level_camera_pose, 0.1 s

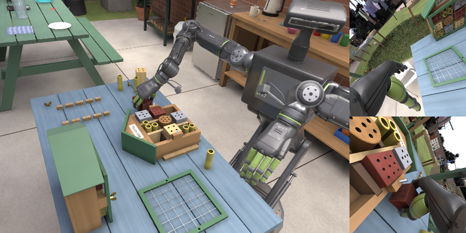R -97 701 1021, -25 93 29, -76 0 -65, 52, tips 18 14 125, 22 81 126, 5 80 125, -10 40 66, -22 39 60. L 267 504 479, 0 100 0, 72 0 69, 96, tips 15 12 123, 21 -106 124, 4 -106 125, -13 -107 122, -28 -104 102. Base. Camera 771, 5 60 80, 100 -8 0
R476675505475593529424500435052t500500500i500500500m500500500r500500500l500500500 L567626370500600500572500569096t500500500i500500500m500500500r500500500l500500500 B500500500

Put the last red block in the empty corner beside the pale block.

R476674505476593528424500435037t500510499i500495500m500495499
